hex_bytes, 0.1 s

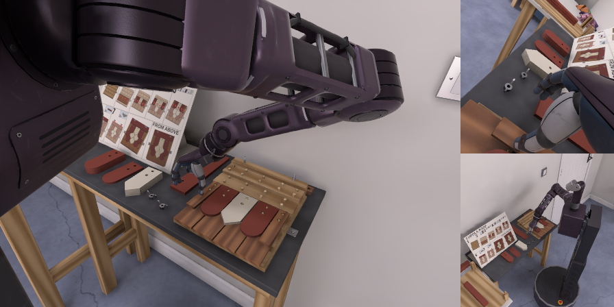R -79 404 527, -4 100 -7, -85 0 52, 62, tips 12 2 105, 20 77 105, 5 76 106, -8 33 55, -18 33 50. Base. Camera 475, 3 50 87, 100 -6 0

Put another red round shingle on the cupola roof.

81A9238068097EB7FB394800800800800800800800800800800800800800800800800800800
